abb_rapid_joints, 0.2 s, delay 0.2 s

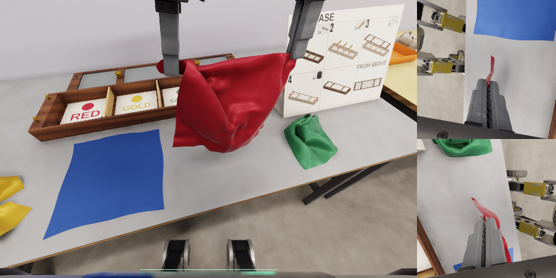R joints 124 32 -101 91 126 -106 -46, 398 -145 291, -18 -5 -98, -95 -25 19, 2. L joints 127 19 -100 92 135 -101 -13, 346 54 291, -22 9 -97, 97 9 -21, 3. Torso joints 328. Base. Head 0 52. Camera 115 0 414, 61 0 -79, 0 -100 0
T_ROB_R: MoveAbsJ [124.3,32.3,-100.7,90.5,126.2,-105.9,-45.6], vmax, fine, tool0;
T_ROB_R: g_MoveTo 1.9;
T_ROB_L: MoveAbsJ [127.3,18.9,-100.2,92.2,135.4,-101.0,-13.4], vmax, fine, tool0;
T_ROB_L: g_MoveTo 2.5;
Set_torso [327.7];
Set_base [0.0,0.0,0.0];
Set_head [0.0,52.1];

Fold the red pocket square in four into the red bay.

T_ROB_R: MoveAbsJ [125.6,36.4,-100.9,99.1,133.1,-107.9,-40.3], vmax, fine, tool0;
T_ROB_R: g_MoveTo 1.5;
T_ROB_L: MoveAbsJ [126.7,23.0,-97.2,101.5,142.3,-94.8,-7.6], vmax, fine, tool0;
T_ROB_L: g_MoveTo 0.9;
Set_head [0.2,52.0];
